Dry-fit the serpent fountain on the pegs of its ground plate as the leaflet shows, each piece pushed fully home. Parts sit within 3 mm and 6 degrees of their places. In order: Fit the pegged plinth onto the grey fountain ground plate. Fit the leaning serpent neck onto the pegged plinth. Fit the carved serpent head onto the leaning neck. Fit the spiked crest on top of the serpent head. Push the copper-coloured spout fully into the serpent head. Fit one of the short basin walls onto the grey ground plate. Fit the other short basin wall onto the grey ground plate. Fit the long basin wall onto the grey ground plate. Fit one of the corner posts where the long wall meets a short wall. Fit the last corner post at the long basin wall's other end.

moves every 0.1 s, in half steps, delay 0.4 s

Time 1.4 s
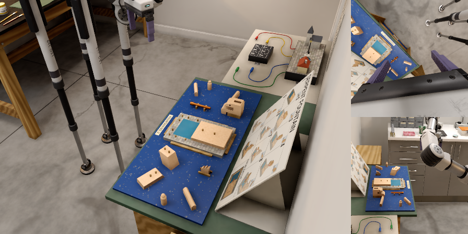C541 R466621504498600499441499581110e516593574

hold
B500499500
B499495500
B497489500
B495484500
B494479500
B493474500
B492470500
B491466500
B491463500
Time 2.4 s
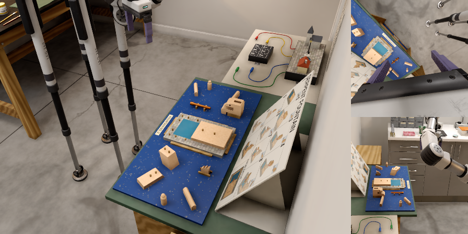C541 R464621500498600499441499581110e513593569

B490460500
B489458500
B488457500
B488456500
B488456500
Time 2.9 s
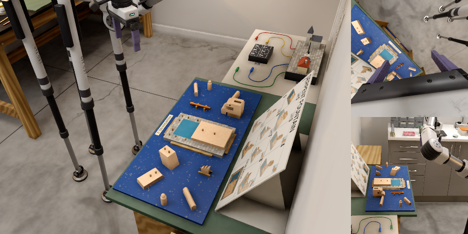C541 R454621485498600499441499581110e503593553

B489457500
B489458500
B490460500
B490462500
B491465500
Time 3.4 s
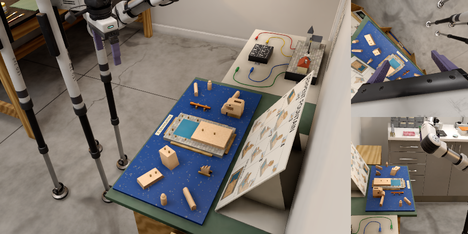C541 R441621465498600499441499581110e489593533

B492469500
B493474500
B494478500
B495483500
B497488500
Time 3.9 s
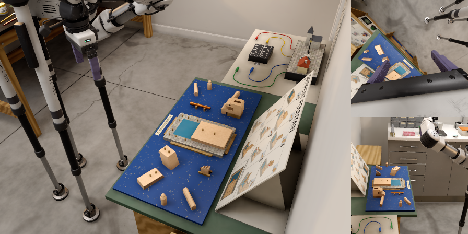C541 R430621449498600499441499581110e480593519

B498493500
hold
hold
hold
hold
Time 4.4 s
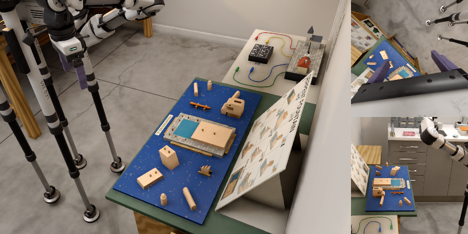C541 R424621439498600499441499581110e474593509

hold
R521502490499500502460
R545504477498500503460
R571514466496500507460
R587524460493500507500
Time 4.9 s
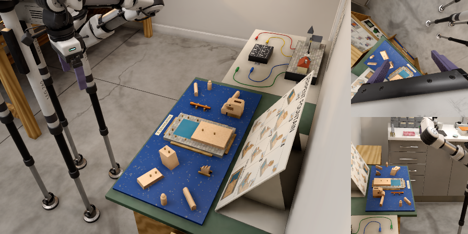C541 R424621439498600499441499581110e474593509

R593534459490500510460
R593540459490500510473
R590548460489500512500
R586554459489500512500
R581560459488500514500
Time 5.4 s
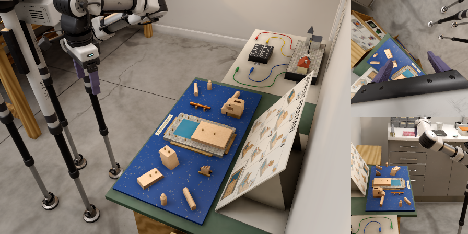C541 R437624433494600496441499581084e477599510

R577566461488498514500
R569572462488498514500
R562580462488500514500
R550588462488500511500
R537594463489500512500
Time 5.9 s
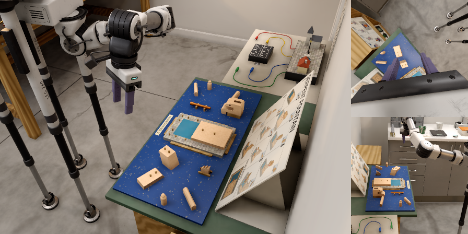C541 R462639421480597487441499581057e484617512

R521598466490500510500
R509598470492500509500
R499578477494500505500
R493554486495500504500
R493532493
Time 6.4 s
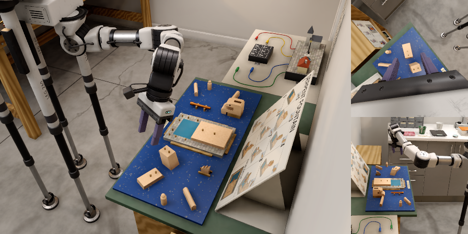C541 R475662411468592478441499581057e486634511

R495518497
hold
R498502499
hold
hold
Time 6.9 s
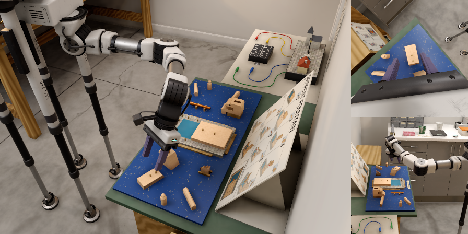C541 R475678407465590474441500581057e485643510

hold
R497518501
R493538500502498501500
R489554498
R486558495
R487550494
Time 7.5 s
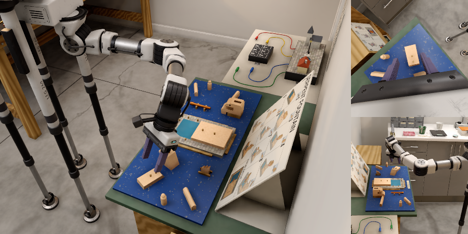C541 R474680407465590474441500581057e485644510

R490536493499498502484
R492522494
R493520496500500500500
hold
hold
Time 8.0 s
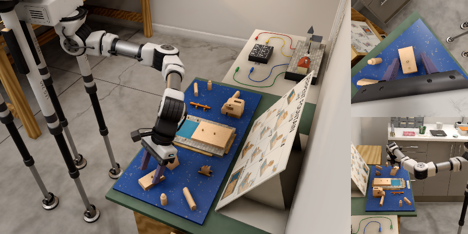C541 R471692406465590474440499580057e485649510

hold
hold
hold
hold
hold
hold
